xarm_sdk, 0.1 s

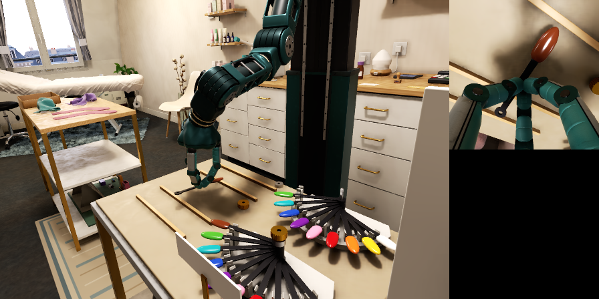R 507 -37 59, 8 -2 -100, 18 98 0, 0, tips 0 -9 152, 6 3 153, -7 4 152. Base. Camera 942 424 377, -71 -61 -35, -63 77 -6
arm.set_servo_cartesian([506.9, -36.8, 59.2, -179.9, 4.7, 169.5])
arm.set_gripper_position(0)
arm.move_thumb(0.0, -9.3, 152.1)
arm.move_index(6.0, 3.4, 152.7)
arm.move_middle(-6.6, 3.8, 152.0)
base.move(0.0, 0.0, 0.0)

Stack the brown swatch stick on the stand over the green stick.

arm.set_servo_cartesian([498.1, -10.9, 80.3, -178.9, 10.2, 181.1])
arm.move_thumb(0.0, -1.0, 147.9)
arm.move_index(-5.5, -3.3, 145.5)
arm.move_middle(3.9, -1.9, 145.2)
